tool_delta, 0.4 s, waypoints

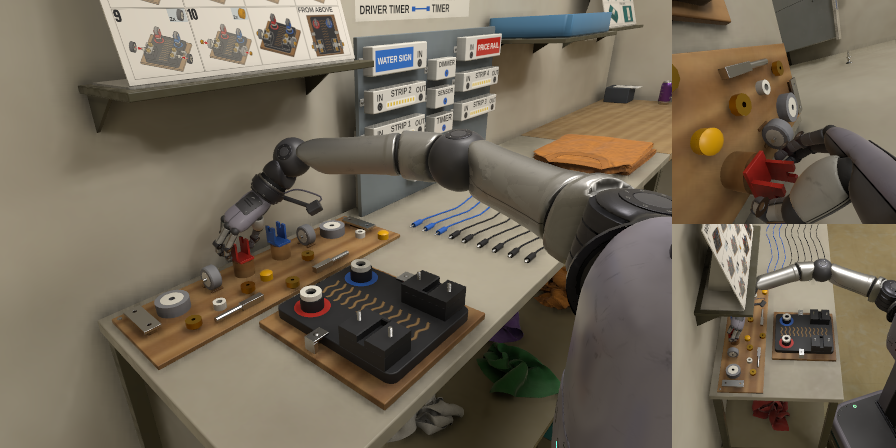R -201 375 757, -31 90 30, -70 0 -71, 41, tips 13 12 104, 20 66 105, 6 66 105, -8 34 55. Base. Camera 426, -2 40 92, 100 5 0

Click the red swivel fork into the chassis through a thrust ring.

R500500501500500500489t500506500i500494500m500493500r500500499 B500500500
